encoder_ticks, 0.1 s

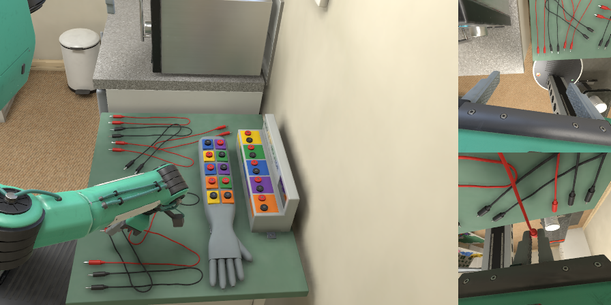R joints 85 37 -113 95 114 -92 44, 453 -214 86, -64 -10 -76, 17 -99 -1, 11. L joints 116 78 -79 138 -58 109 -114, 319 328 412, 0 0 -100, 0 -100 0, 110. Torso joints 680. Camera 731 -821 931, -2 74 -67, 99 12 10
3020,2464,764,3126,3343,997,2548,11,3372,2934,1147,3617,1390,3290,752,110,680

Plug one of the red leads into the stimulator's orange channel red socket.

3054,2442,789,3114,3299,1034,2556,0,3369,2936,1145,3619,1386,3287,751,110,683
